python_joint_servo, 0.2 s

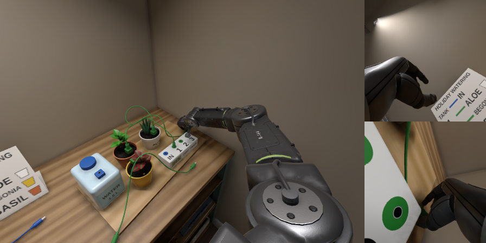R joints 67 62 -97 55 70 -21 -2, 586 -581 26, 6 -42 -91, 99 14 0, 14, tips 13 21 104, 13 58 105, 5 37 63, -9 33 56, -18 33 50. L joints -1 19 -1 132 10 -35 3, 532 210 251, 85 -4 -53, -52 20 -83, 14, tips 13 -21 105, 13 -58 105, 6 -37 62, -8 -33 55, -18 -34 49. Torso joints 798. Base. Head -46 37. Camera 114 -64 621, 55 -57 -61, -72 -70 0
right.servo_j([1.174, 1.074, -1.692, 0.956, 1.216, -0.366, -0.039])
right.gripper.move(0.014)
right.move_thumb(0.013, 0.021, 0.104)
right.move_index(0.013, 0.058, 0.105)
right.move_middle(0.005, 0.037, 0.063)
right.move_ring(-0.009, 0.033, 0.056)
right.move_little(-0.018, 0.033, 0.050)
left.servo_j([-0.015, 0.329, -0.012, 2.307, 0.177, -0.606, 0.046])
left.gripper.move(0.014)
left.move_thumb(0.013, -0.021, 0.105)
left.move_index(0.013, -0.058, 0.105)
left.move_middle(0.006, -0.037, 0.062)
left.move_ring(-0.008, -0.033, 0.055)
left.move_little(-0.018, -0.034, 0.049)
torso.move(0.798)
base.move(0.000, 0.000, 0.000)
head.move(-0.802, 0.652)

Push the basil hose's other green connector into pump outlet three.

right.servo_j([1.168, 1.067, -1.692, 0.943, 1.224, -0.360, -0.046])
right.gripper.move(0.015)
right.move_index(0.012, 0.059, 0.105)
right.move_little(-0.017, 0.033, 0.050)
left.move_index(0.013, -0.059, 0.106)
left.move_middle(0.006, -0.037, 0.061)
